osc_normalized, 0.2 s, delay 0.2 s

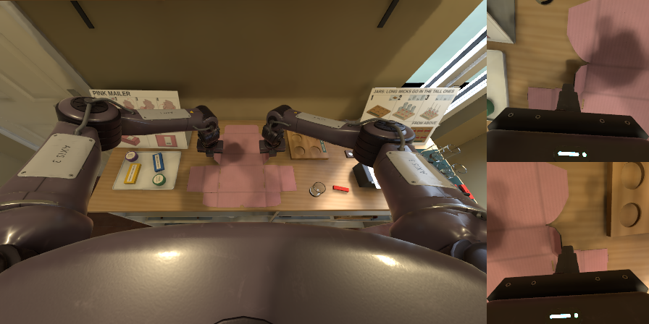R 555 -139 78, 18 -14 -97, 1 -99 14, 0. L 553 159 78, 17 13 -98, 1 -99 -13, 0. Base. Head 0 60. Camera 122 0 762, 49 0 -87, 0 -100 0

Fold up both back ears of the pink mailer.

[-0.003, 0.113, -0.025, 0.167, 0.004, -0.001, 1.00, 0.002, -0.115, -0.021, -0.182, 0.002, -0.001, 1.00, 0.000, 0.000, 0.000, 0.000, 0.000]
